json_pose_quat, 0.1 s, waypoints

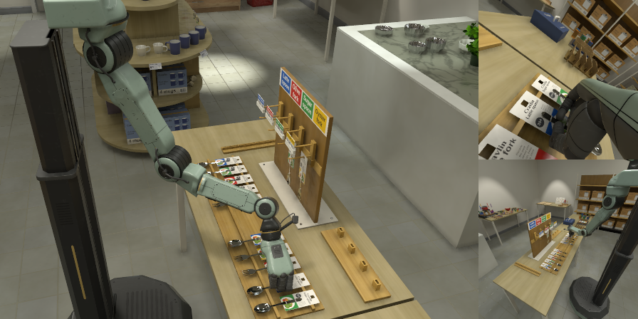R 563 -399 18, 1 -2 -100, 8 -100 2, 0, tips 22 44 128, 25 67 130, 8 52 86, -13 48 76. Base. Camera 227 -1398 1201, 15 82 -55, 99 -17 2
{"arm": {"position": [0.563, -0.399, 0.018], "rotation": [0.012, 0.999, 0.042, 0.002], "gripper": 0.000, "thumb": [0.022, 0.044, 0.128], "index": [0.025, 0.067, 0.130], "middle": [0.008, 0.052, 0.086], "ring": [-0.013, 0.048, 0.076]}, "base": [0.000, 0.000, 0.000]}

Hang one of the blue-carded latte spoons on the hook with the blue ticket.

{"arm": {"position": [0.565, -0.389, 0.048], "rotation": [0.011, 0.999, 0.041, 0.004], "thumb": [0.023, 0.049, 0.126], "index": [0.026, 0.062, 0.128], "middle": [0.008, 0.052, 0.080], "ring": [-0.013, 0.049, 0.071]}, "base": [0.001, 0.000, 0.000]}
